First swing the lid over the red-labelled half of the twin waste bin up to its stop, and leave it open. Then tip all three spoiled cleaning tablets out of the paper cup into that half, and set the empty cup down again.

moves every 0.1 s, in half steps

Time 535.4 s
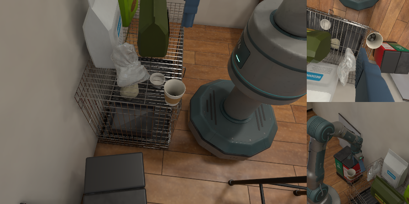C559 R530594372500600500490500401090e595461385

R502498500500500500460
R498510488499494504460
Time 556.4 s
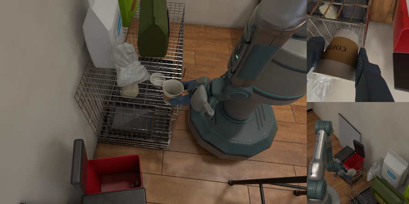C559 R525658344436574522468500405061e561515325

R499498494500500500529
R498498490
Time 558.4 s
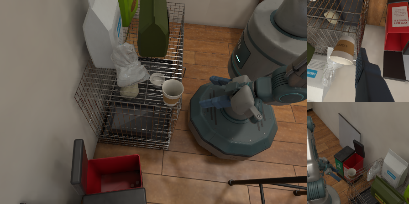C559 R549643333436574522468500405090e588500315

hold
hold
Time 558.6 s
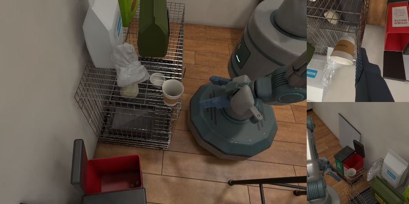C559 R549643333436574522468500405090e588500316

hold
hold
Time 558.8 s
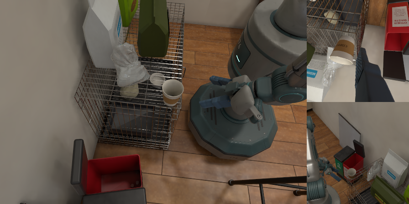C559 R549643333436574522468500405090e588500316

done
